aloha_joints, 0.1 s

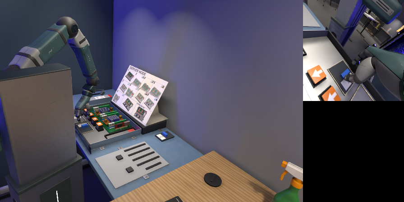R joints 76 50 107 60 -168, 121 -337 921, -12 -2 -99, -8 100 -1, 27, tips 15 18 125, 15 76 126, 6 43 75. Torso joints 766. Base. Camera -821 298 1548, 54 -74 -40, -78 -61 9
[1.329, 0.873, 1.864, 1.050, -2.935, 0.28, 0.015, 0.018, 0.125, 0.015, 0.076, 0.126, 0.006, 0.043, 0.075, 0.766, 0.000, 0.000, 0.000]

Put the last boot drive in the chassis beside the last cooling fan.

[1.329, 0.859, 1.869, 1.061, -2.935, 0.30, 0.015, 0.016, 0.125, 0.015, 0.077, 0.126, 0.006, 0.043, 0.074, 0.765, 0.000, 0.000, 0.000]
